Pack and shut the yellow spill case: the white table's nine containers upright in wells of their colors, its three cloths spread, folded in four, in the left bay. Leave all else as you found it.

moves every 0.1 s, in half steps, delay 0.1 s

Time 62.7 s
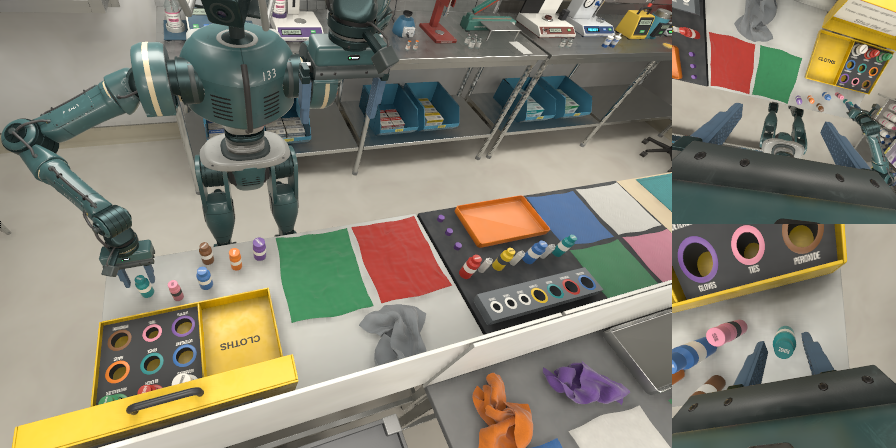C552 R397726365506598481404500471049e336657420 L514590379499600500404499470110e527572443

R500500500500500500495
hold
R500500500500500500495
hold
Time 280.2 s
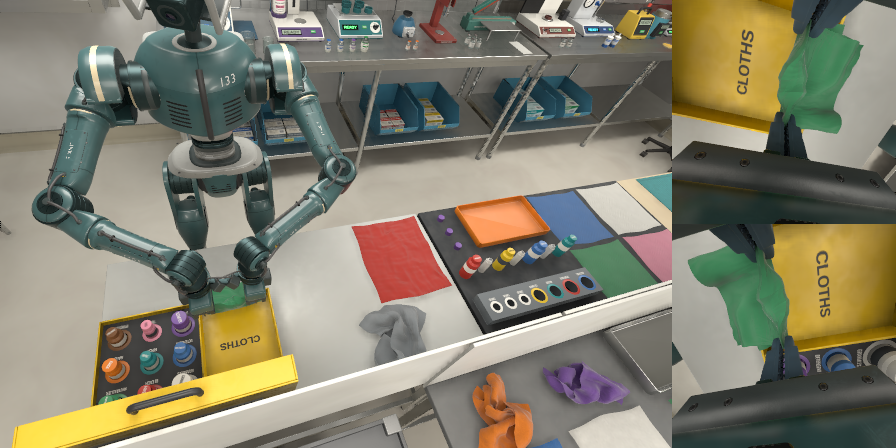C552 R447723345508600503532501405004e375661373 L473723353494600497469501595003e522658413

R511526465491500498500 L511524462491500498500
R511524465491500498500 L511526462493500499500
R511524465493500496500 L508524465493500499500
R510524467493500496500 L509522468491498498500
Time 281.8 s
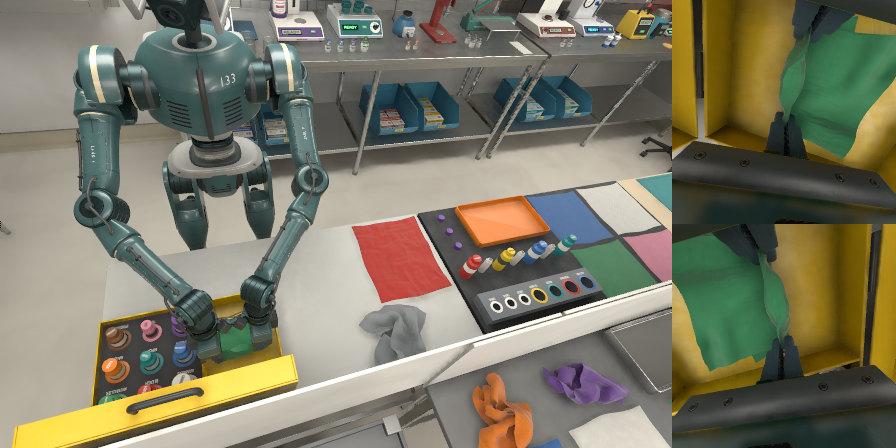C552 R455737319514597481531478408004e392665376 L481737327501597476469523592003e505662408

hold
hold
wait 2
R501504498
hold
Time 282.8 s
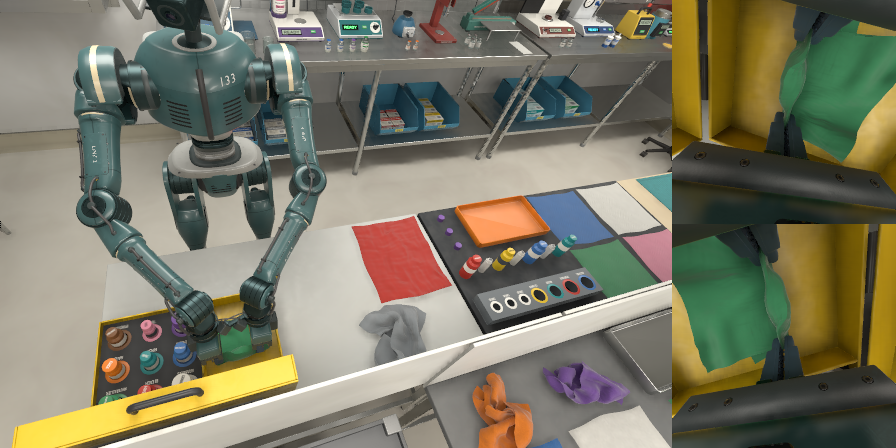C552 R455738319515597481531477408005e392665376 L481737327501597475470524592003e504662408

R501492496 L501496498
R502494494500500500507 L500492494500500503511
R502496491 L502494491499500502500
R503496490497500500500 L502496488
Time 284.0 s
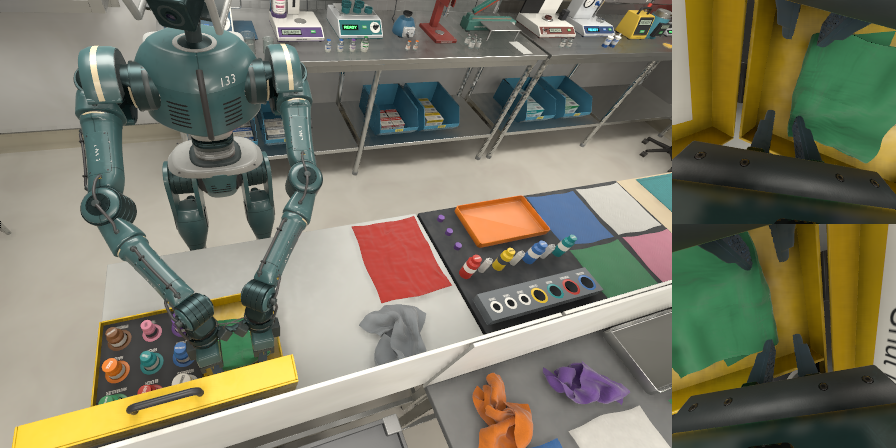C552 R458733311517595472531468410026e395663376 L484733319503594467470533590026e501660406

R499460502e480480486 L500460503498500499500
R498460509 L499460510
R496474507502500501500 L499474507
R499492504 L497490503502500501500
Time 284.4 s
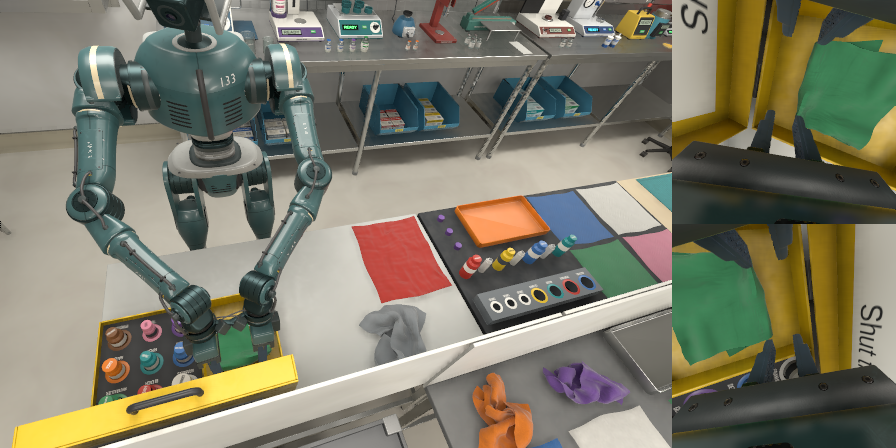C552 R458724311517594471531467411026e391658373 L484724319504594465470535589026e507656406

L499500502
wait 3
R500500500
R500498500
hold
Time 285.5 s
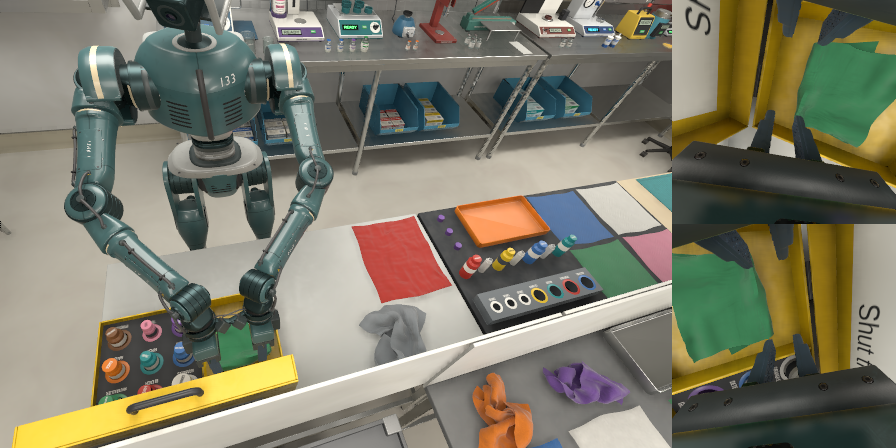C552 R458723311517594472531468411025e391658373 L484723319503594466470534589026e507655406

R499512520502502504500 L514482533506500500500
R501514524503504505500 L516478543506500500500
R501516527503504505500 L518476547507500498500
R502516528503504505500 L515476547508502499500
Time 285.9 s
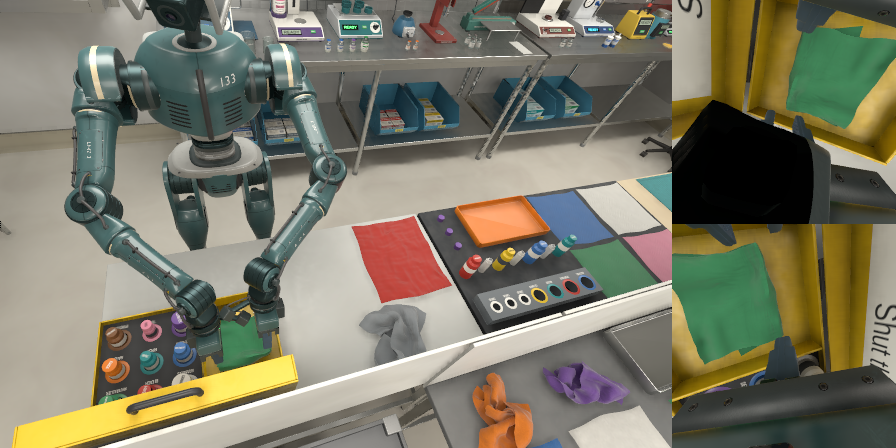C552 R458726316513595473529470409000e390659373 L486719327504595469470531590026e516654409

R500516528505504507500 L517476545508502499500
R501516527505504507500 L517476545508500499500
R501520524502504504500 L517476545508500499500
R500524518500502503500 L517476545507500498500
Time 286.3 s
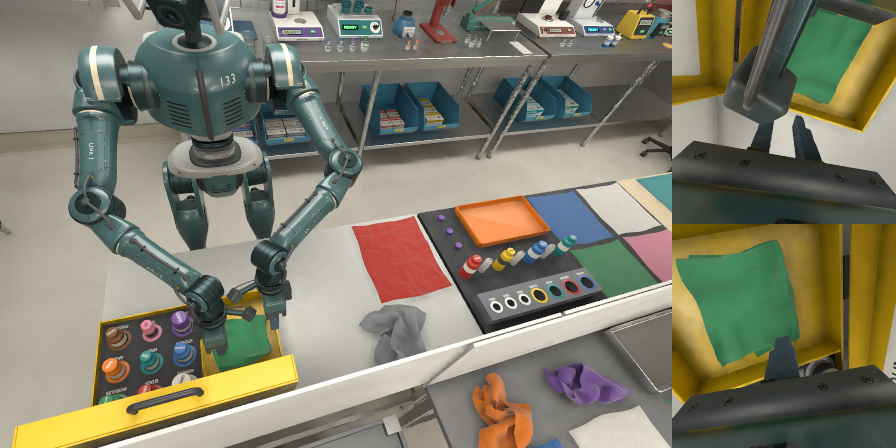C552 R458730321508597475528474408000e391661374 L490714337505597475471525592026e525651413

R500528513 L517476545507500498500
R502528510 L515476544508500499500
R502522507 L511482533
R500514506 L508490522504500498500e513484506
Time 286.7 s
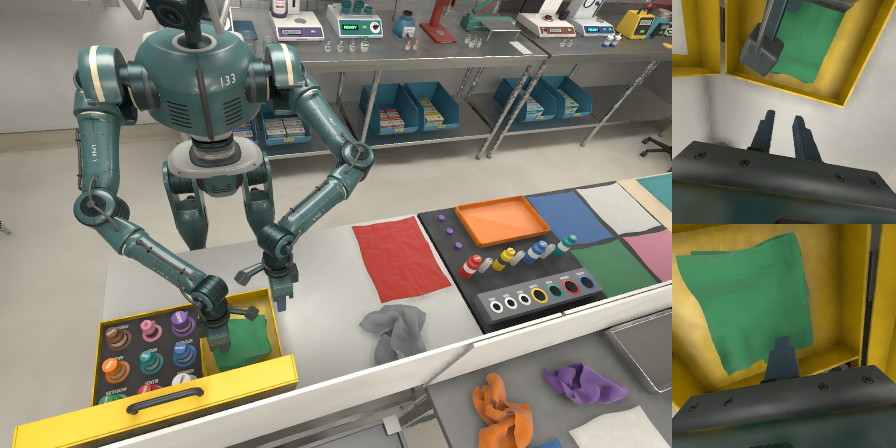C552 R458735324507597475528474407000e392664375 L493709346505598480471521593026e533649418

L504496511e506488502
hold
hold
hold
hold
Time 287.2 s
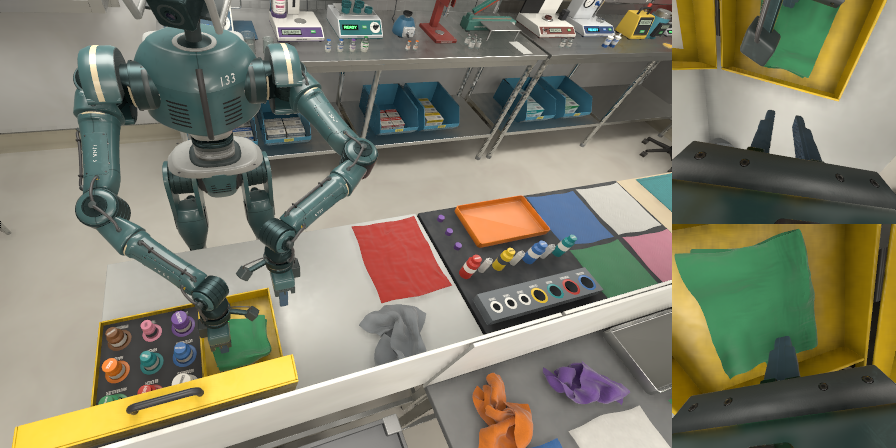C552 R458737325507597475528474407000e392664376 L494708348506598481471520594026e535647419

R500502500
hold
R500502500
R501502498
hold
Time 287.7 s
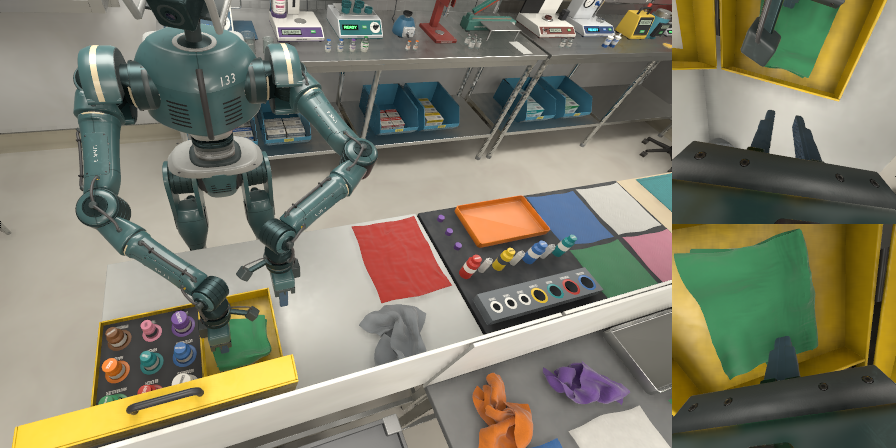C552 R458737325508597475528474407000e392664376 L494708348506598481471520594026e535647419

R500502500
R498502499
R498502499
R500502500
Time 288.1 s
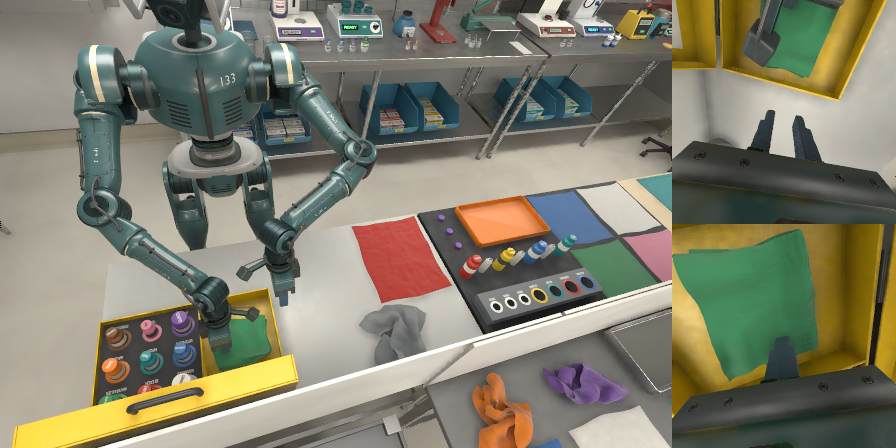C552 R458737325508597475528474407000e392665376 L494708348506598481472520594026e535647419

hold
hold
hold
R501500496
R504502493
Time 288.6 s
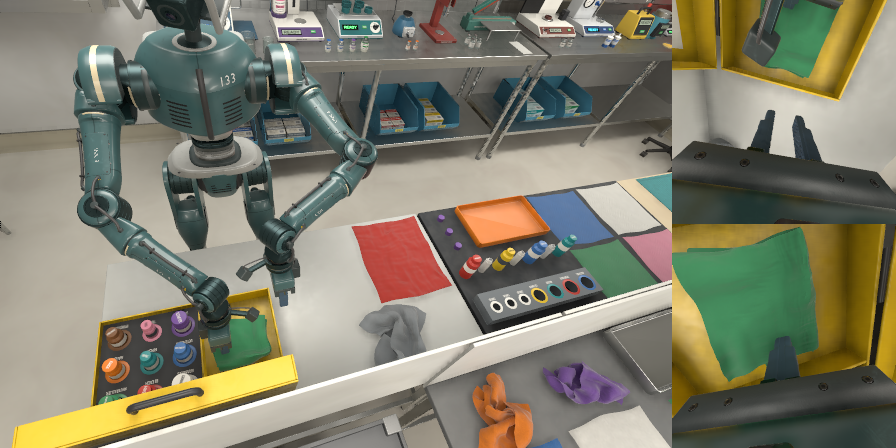C552 R458738324507597475528474407000e393665376 L494708348506598481472520594026e535647419

R506502490
R506502490
R506502490
R506502490
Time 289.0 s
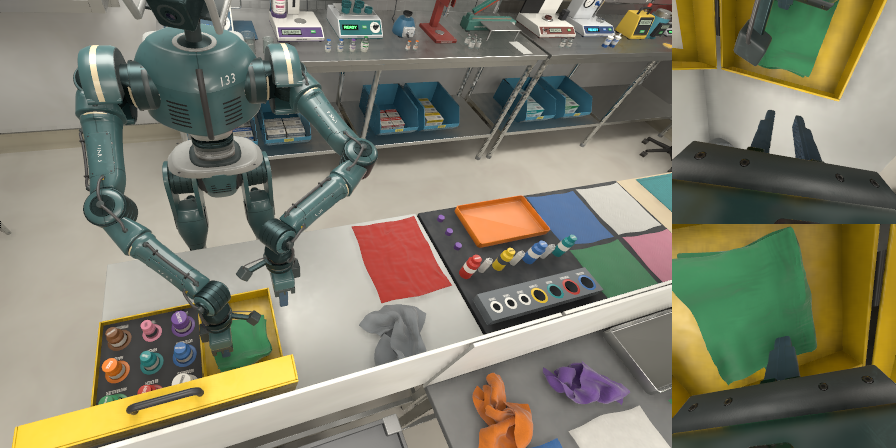C552 R459738322507597475528474407000e395664377 L494708348506598481472520594026e535647419

R505502491
hold
hold
hold
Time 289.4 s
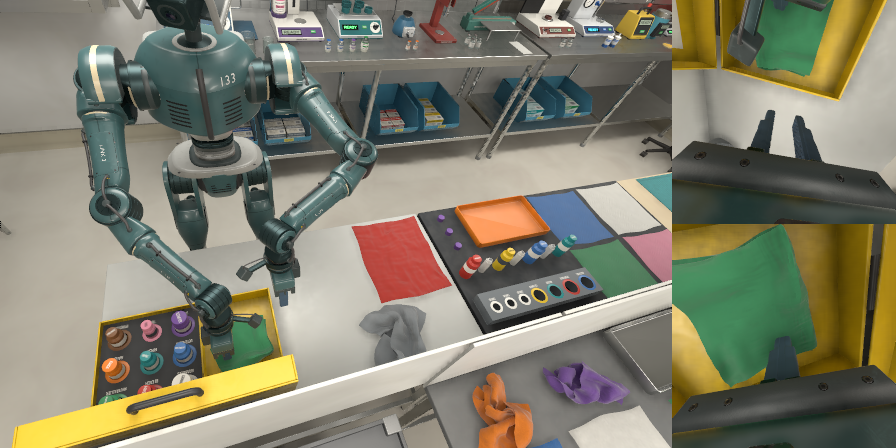C552 R460738321508597475528474407000e398664378 L494708348506598481472520594026e535647419

R502502501
R503502505
R506502508
R509502508
R508502506
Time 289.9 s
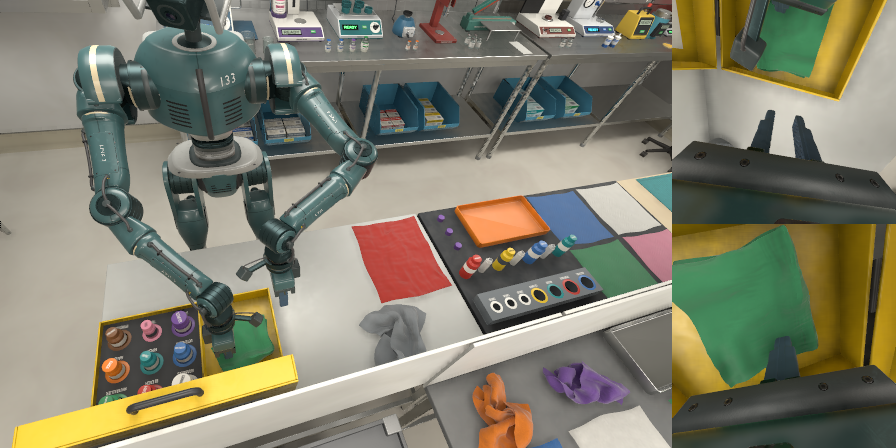C552 R461738322507597475528474407000e398664378 L494708348506598481472520594026e535647419

hold
hold
hold
R502496501 L492506494503500503524
R500490500503500500500 L485514487505500504500
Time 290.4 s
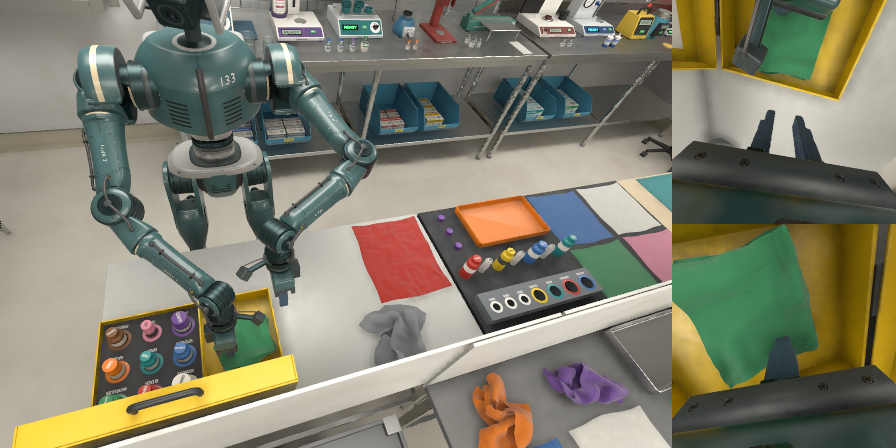C552 R462738323507597475528474407000e399664378 L494708348506598481472520594026e535647419

R498482499 L476524479509502505500
R496478499503500500500 L471530473510502506500
R490482502506500502500 L468532470512500508500
R482490503509500502500 L468532470512500508500
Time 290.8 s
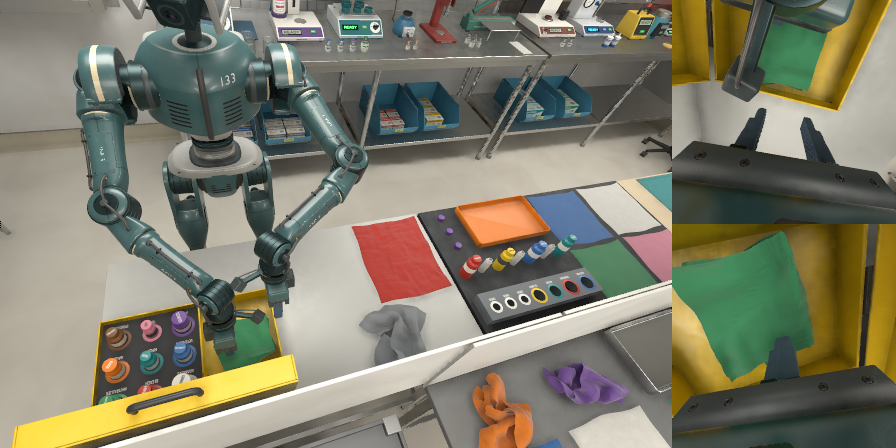C552 R461735323508597477528476407000e398663377 L489713344502599487472513595050e528649414

R478496505510498503500 L466532469512500508500
R474498506510498503500 L466534472510500506500
R472500505509500502500 L470538477508500506500
R472502505509500502500 L476542479505500504500
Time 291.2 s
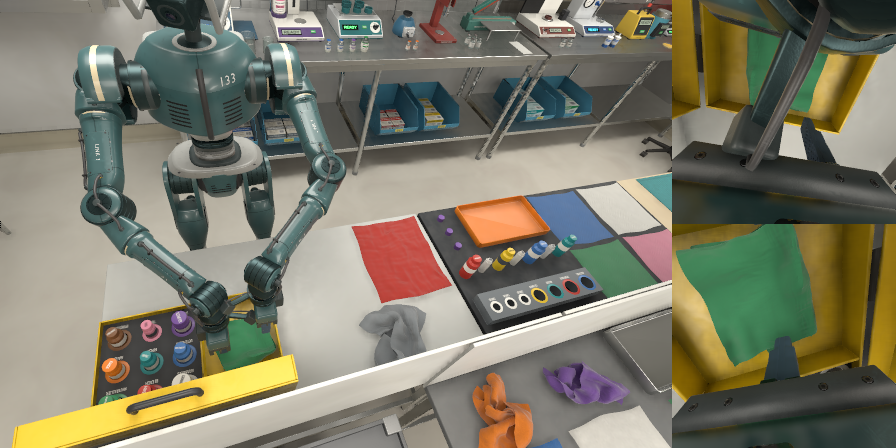C552 R457734324505599484529483406000e395662376 L482720338497600496471503596050e513653408

R476504506510500503500 L482546487
R481504504509500502500 L487550494500500500500
R487506502 L493540496500500500500
R493508502502500501500 L496526499
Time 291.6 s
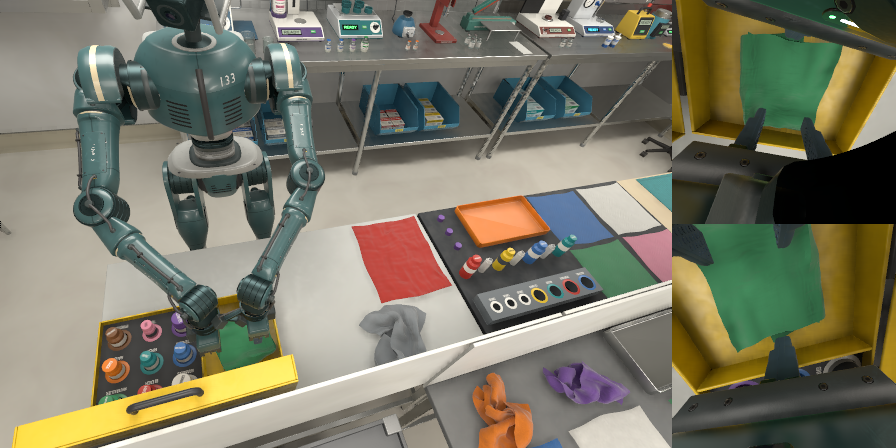C552 R452734325504599490529489405000e392663375 L478730335495600499471500596050e501657406

R497506500 L498512499
L501504498
hold
hold
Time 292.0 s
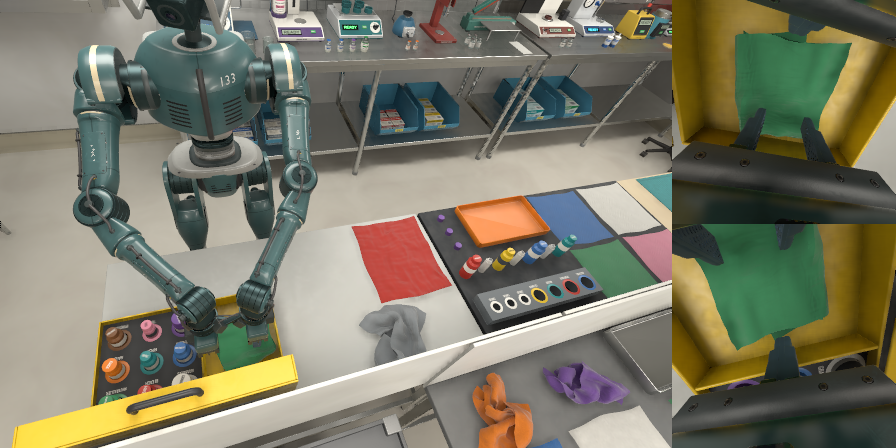C552 R451735325503600491529490405000e392663375 L477734335495600499471500596050e497658405

R502504501 L500504500
R502508501 L500508500
R500512503 L500514500
R500514503 L501518498
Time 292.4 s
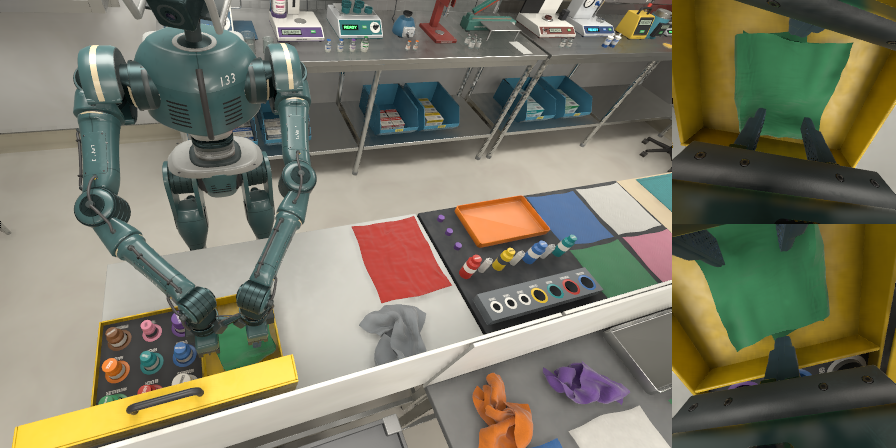C552 R451736325503600491529490405000e392663376 L477734335495600499471500596050e497659405

R500512503499502502500 L500516500
R500508500 L498510499
hold
hold
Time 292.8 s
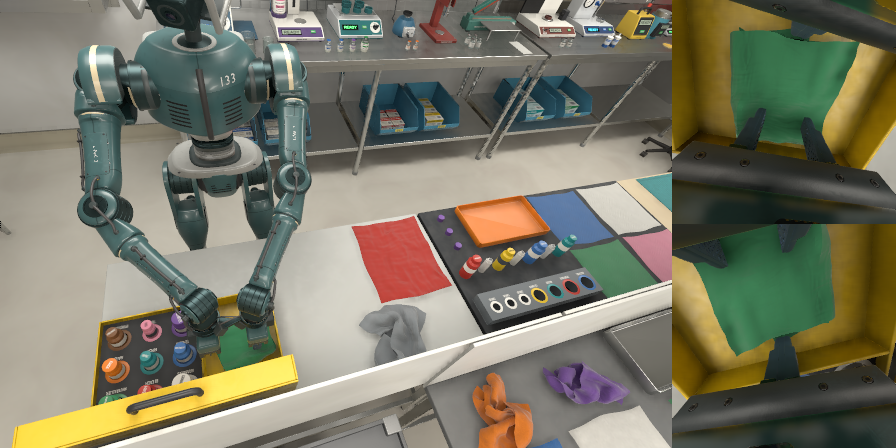C552 R451739326502599490528490405000e393665376 L477738335495600499471500596050e493660405

R500500500
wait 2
R500502500 L500502500
hold
R500504500 L500504500
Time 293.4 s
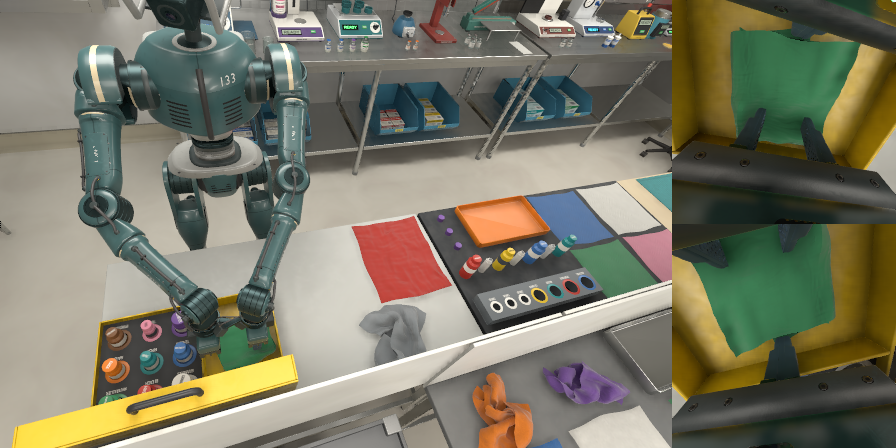C552 R451739325502599490528490405000e393665376 L477738334495600499471500596050e493660405

R500504500 L500504500
R500504500
R500504500 L498504499
hold
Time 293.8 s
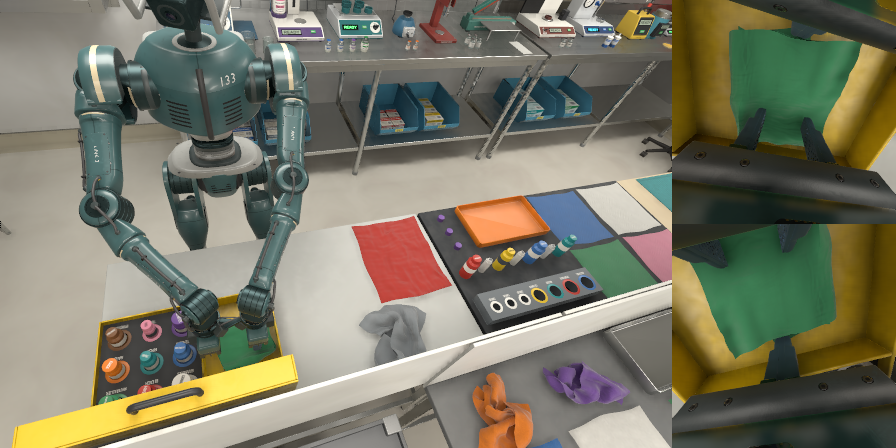C552 R451740325502599490528490405000e393665377 L477738335495600499471500596050e492660405

L500504500
hold
L500504500
hold
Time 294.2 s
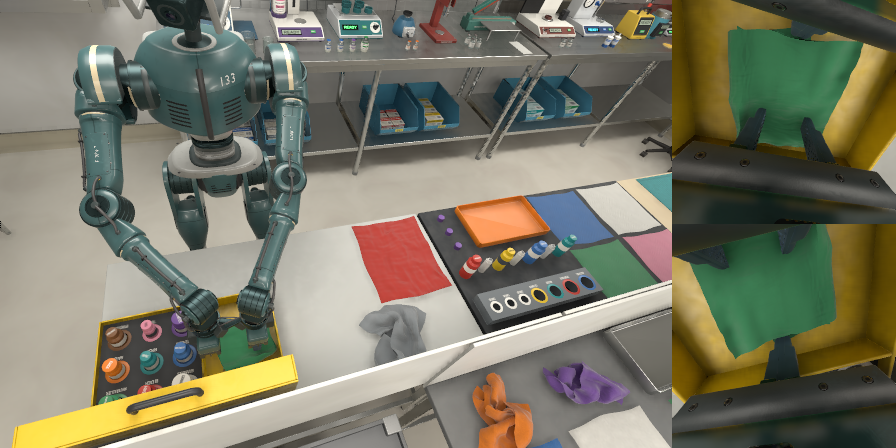C552 R451740325502599490528490405000e394665377 L477739335495600499471500596050e491660405

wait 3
L500502500
R499504502
R496504505 L500504500
R494504510
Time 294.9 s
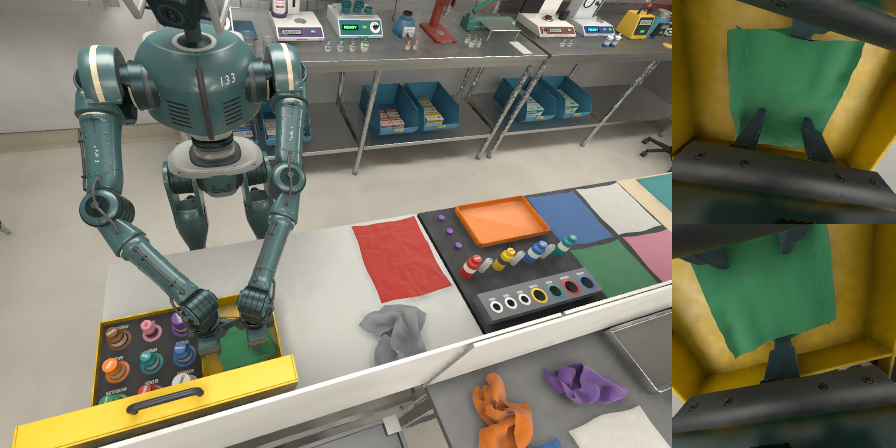C552 R451740325503599490528490405000e393665377 L477740335495600499471500596050e490660405

R492504512
R494504513
R494506513
R491506514
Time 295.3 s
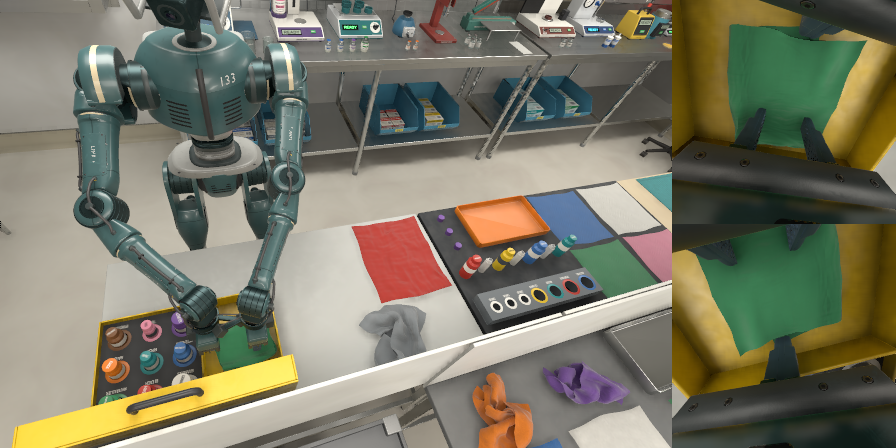C552 R450740328503599490528490405000e390666376 L477740334495600499471500596050e490660405

R491506514
R491506514
R491506514
R492506512
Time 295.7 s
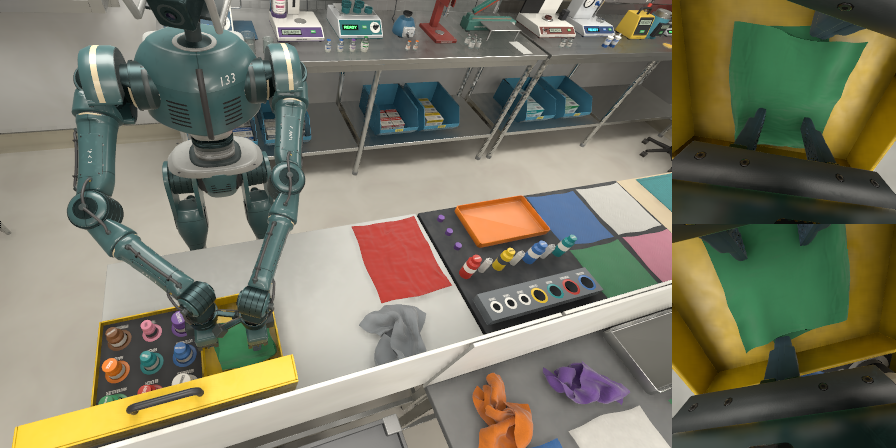C552 R449740330503599490528490405000e387666376 L477740335495600499471500596050e490660405

hold
hold
hold
R497494503502500501540 L501490498
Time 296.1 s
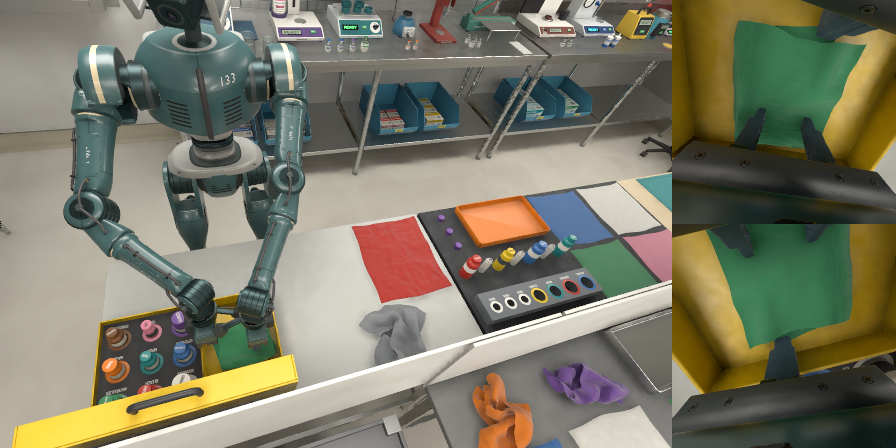C552 R448740331503599490528490405000e385667376 L477740335495600499471500596050e490660405

R497478503 L503474500
R500456500 L506452502
R503442500 L510440506497500500500
R504440501503498500500 L519438511496500499500
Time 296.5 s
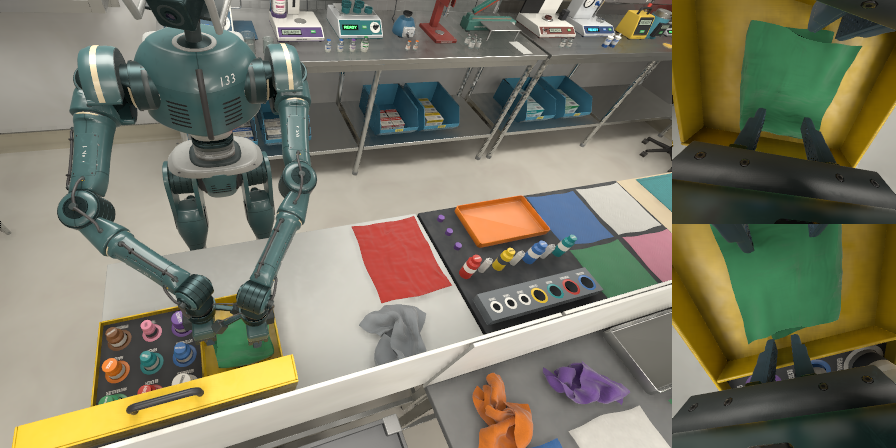C552 R448733332503600490528490405026e383665375 L478732335495600498471500596050e497659406

R510440503504498501500 L527442515497500497500
R512440505506500502500 L530444517495500496500
R515442504506500502500 L527446518
R510456503504500501500 L522458514497500497500
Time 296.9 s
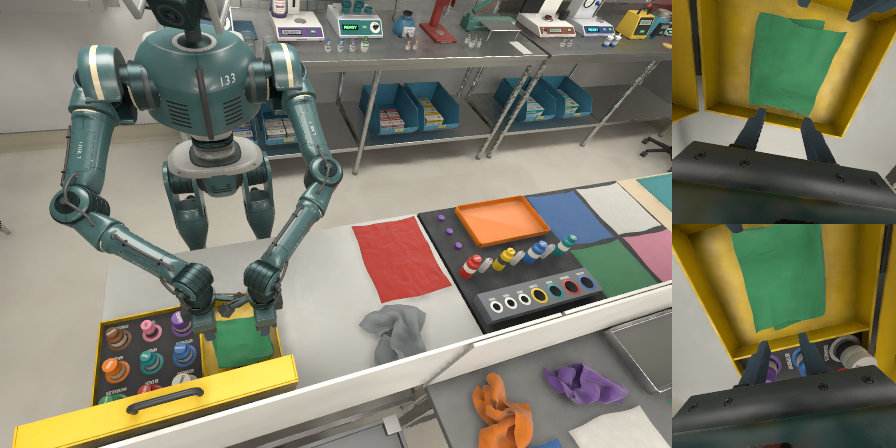C552 R450720332502600494529493404040e383660372 L483720338497600495471504596050e513655408

R506472502 L514474509
R502488501 L506488505
R501496498
L500500500
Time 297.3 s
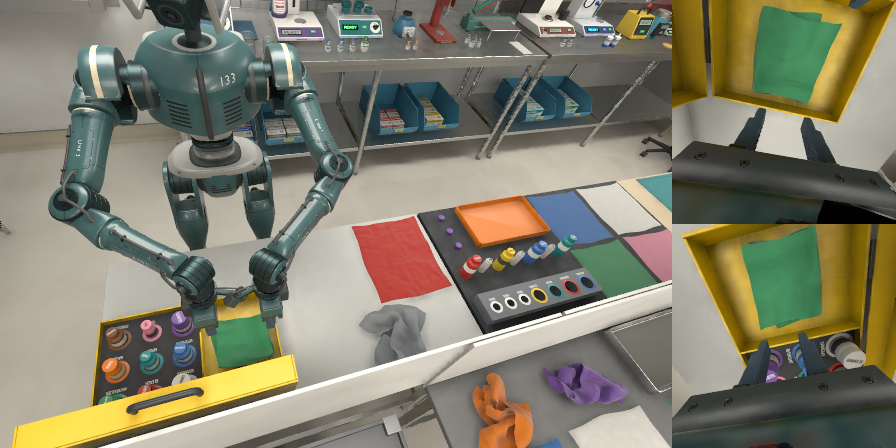C552 R451715333501600495529495404040e384657372 L486714340498600494471506596050e519652410

R500500500
R499498502502500501500 L500498503500500500490
R491488508 L504488514501500498500e516486503
R482472519503500500500 L509474529e534484513
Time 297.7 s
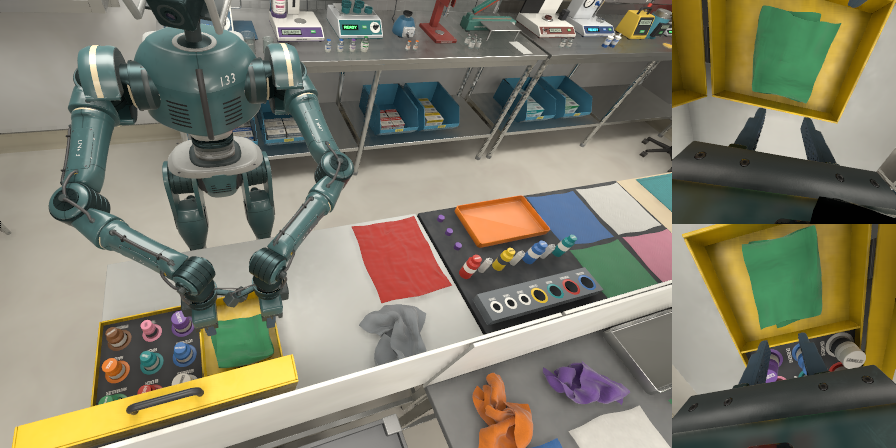C552 R451714333501600496529496404040e385657372 L486714340498600494471505596046e520652410

R470456529503500500500 L513456550504500498500e549482523
R461444537504500501500e447478492 L515444565507498498500
R458438540504500501500 L519440571507498498500
R459440539504500501500 L520442569506500500500
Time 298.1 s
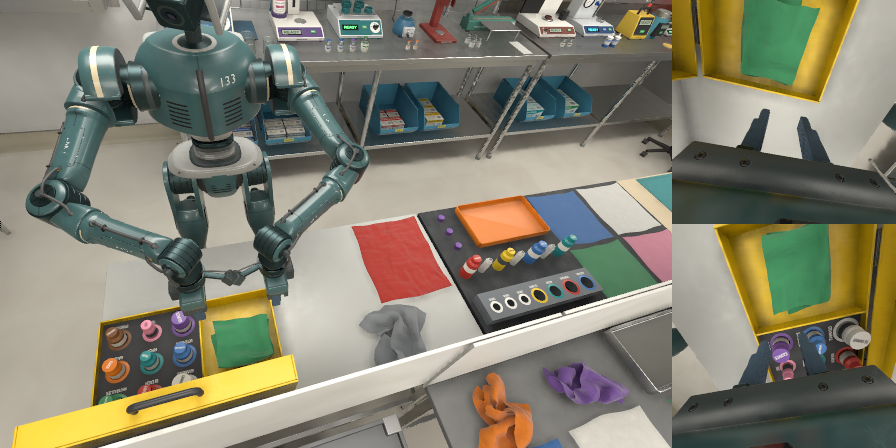C552 R444704340501600498529498404040e376654370 L489704352500600497471503596040e529648415

R469454531504500501500 L514454554506500500500
R480470520503500503500 L509470536
R491486511 L504486517
L503496505503500500500
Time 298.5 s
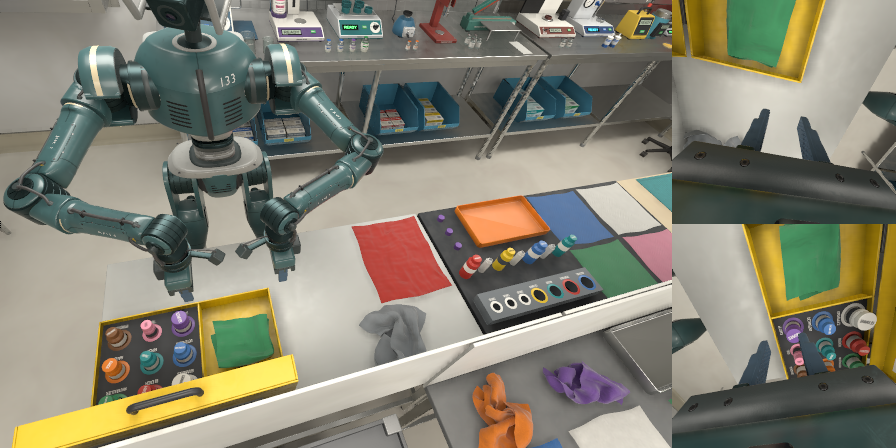C552 R438695346500600500529500404040e368651370 L491695362500600499471501596040e537644420

hold
hold
hold
B500502500
B500504500
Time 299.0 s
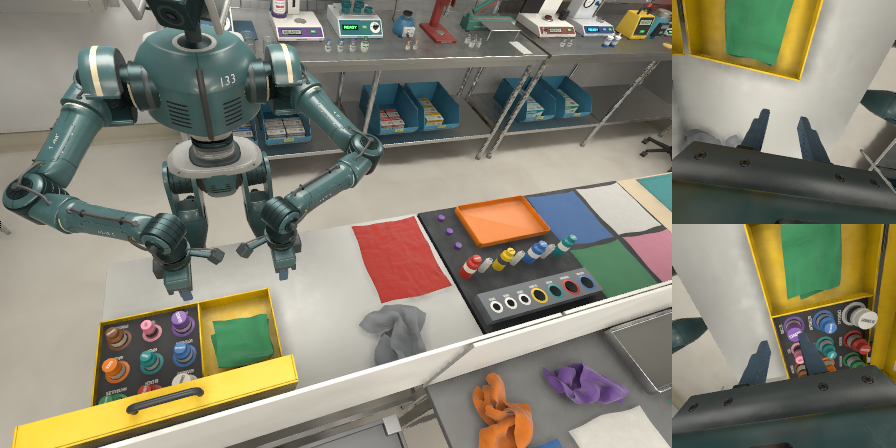C552 R438695346500600500529500404040e368651370 L491695362500600500471500596040e538644421

B500506500
B500509500
B500512500
B500515500
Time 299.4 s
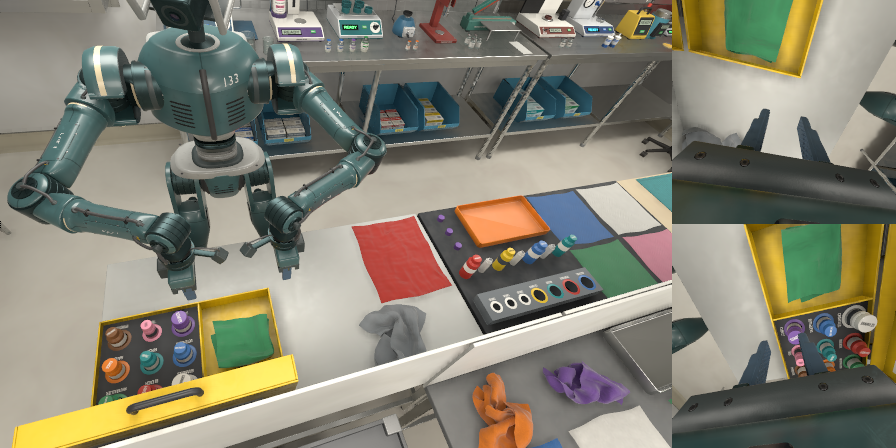C552 R440695347500600500529500404040e370651370 L494695363500600500471500596040e540644421

B499517500
B499519500
B500521501
B500524501
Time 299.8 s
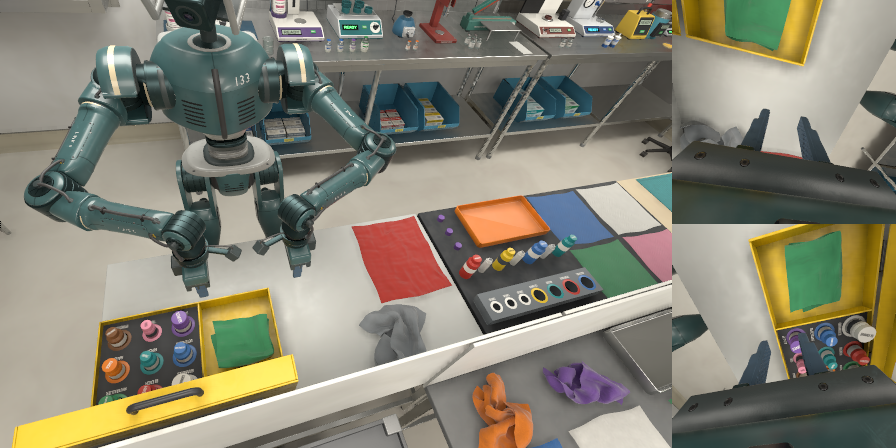C552 R447695349500600500529500404040e377651373 L501695365500600500471500596040e547644424

B500526500
B499528500
B499530500
B500531500
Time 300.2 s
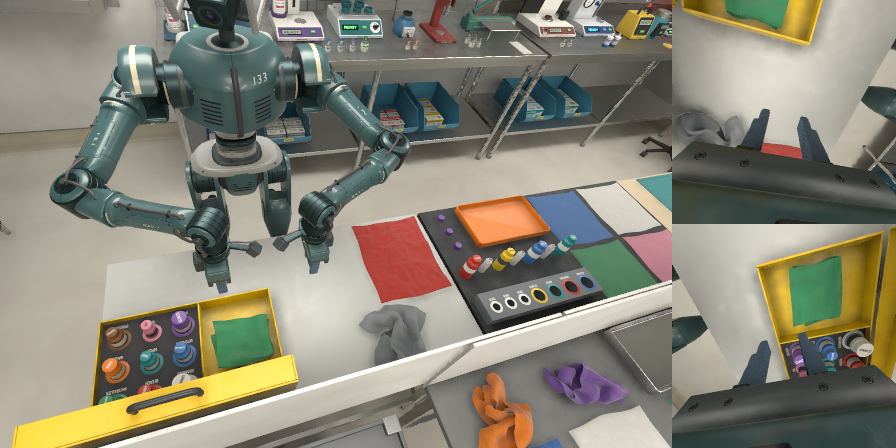C552 R458695352500600500529500404040e388651376 L511695368500600500471500596040e558644427

B500533500
B499535501
B499536501
B500537501
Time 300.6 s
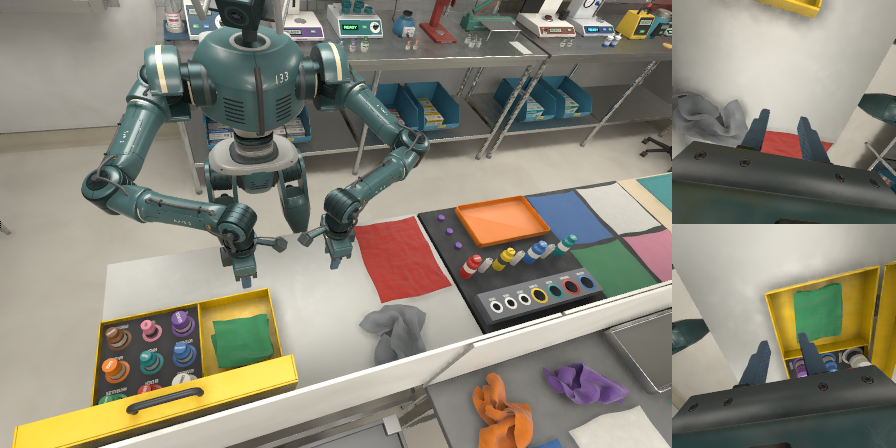C552 R472695357500600500529500404040e401651380 L525695373500600501470500596040e571644431

B500538500
B499539500
B499539500
B499539501
